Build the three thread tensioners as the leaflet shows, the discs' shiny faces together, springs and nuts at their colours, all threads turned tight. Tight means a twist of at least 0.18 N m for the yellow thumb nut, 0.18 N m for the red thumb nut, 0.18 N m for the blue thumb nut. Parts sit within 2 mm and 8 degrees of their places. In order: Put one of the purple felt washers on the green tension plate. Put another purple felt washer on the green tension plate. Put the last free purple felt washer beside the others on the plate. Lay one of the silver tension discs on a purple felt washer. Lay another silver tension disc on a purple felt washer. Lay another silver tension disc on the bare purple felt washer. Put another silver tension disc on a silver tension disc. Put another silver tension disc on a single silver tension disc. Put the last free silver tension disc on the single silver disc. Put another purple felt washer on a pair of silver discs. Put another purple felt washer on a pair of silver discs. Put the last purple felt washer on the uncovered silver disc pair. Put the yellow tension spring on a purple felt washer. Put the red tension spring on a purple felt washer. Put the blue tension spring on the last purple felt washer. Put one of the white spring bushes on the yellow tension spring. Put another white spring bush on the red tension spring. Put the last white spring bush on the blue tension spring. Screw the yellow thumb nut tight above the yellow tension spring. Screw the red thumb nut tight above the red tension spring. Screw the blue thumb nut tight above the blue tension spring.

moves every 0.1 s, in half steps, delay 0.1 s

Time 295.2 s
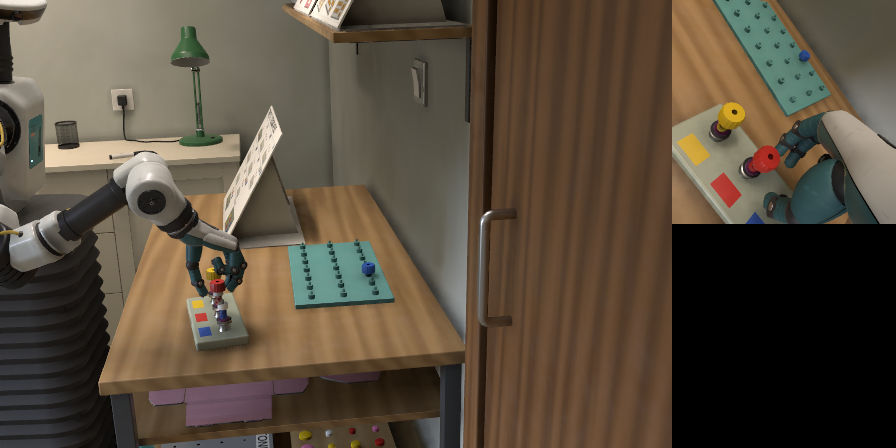C518 R443628565500600500582500557036t514523624i525578626m506572626r490541565l479539559e352610565

R451496508i499486498
R453496531i500484498
R459498548i501483498
R472498555i502485498
R484498558i502487498
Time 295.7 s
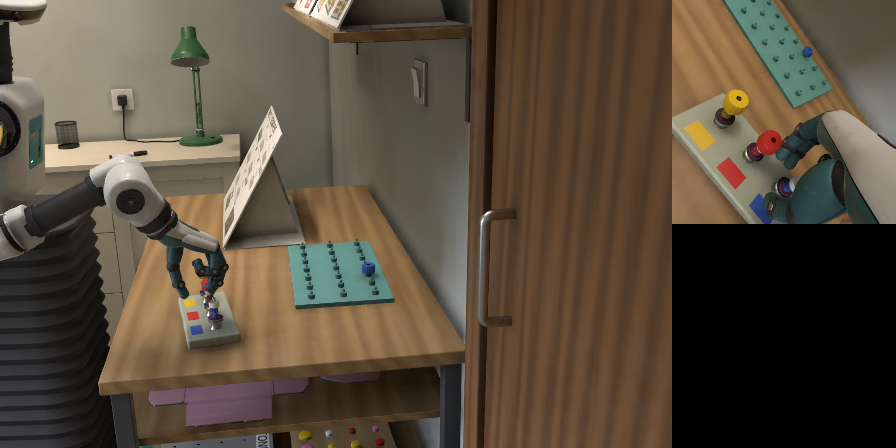C518 R435628565500600499583500555033t514523624i521572626m506570626r490541565l479539559e338602555

R505498549
R523496536i503498499
R530496519i503504501
R531494507i505512503
R529500498i505516504
